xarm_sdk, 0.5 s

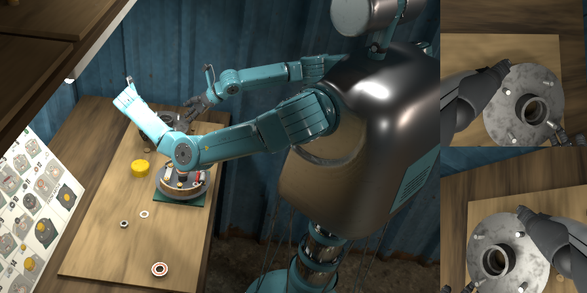R 589 163 134, 29 91 -31, 41 -41 -81, 31, tips 55 104 74, 27 144 96, 4 155 99. L 594 226 145, 4 -95 -32, -36 -31 88, 29, tips 55 -104 74, 27 -142 98, 4 -153 102. Base. Camera -364 869 962, 56 -54 -63, -65 -76 7
right.set_servo_cartesian([588.9, 162.8, 134.0, -110.6, -29.6, -7.1])
right.set_gripper_position(273)
right.move_thumb(55.4, 103.8, 73.8)
right.move_index(27.0, 143.9, 96.3)
right.move_middle(4.1, 155.3, 99.2)
left.set_servo_cartesian([593.8, 226.2, 145.0, 110.0, -20.9, -4.9])
left.set_gripper_position(260)
left.move_thumb(55.4, -103.5, 74.3)
left.move_index(27.0, -142.4, 98.1)
left.move_middle(4.2, -153.4, 101.9)
base.move(0.0, 0.0, 0.0)

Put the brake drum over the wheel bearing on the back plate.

right.set_servo_cartesian([558.9, 193.7, 228.0, -104.0, -29.8, -6.1])
right.set_gripper_position(131)
right.move_thumb(55.5, 103.8, 73.8)
right.move_index(23.0, 123.0, 113.2)
right.move_middle(9.2, 124.8, 123.8)
left.set_servo_cartesian([572.7, 212.7, 233.3, 104.0, -22.1, -6.0])
left.set_gripper_position(131)
left.move_thumb(55.6, -103.7, 74.5)
left.move_index(28.3, -126.3, 112.0)
left.move_middle(8.5, -124.4, 123.8)
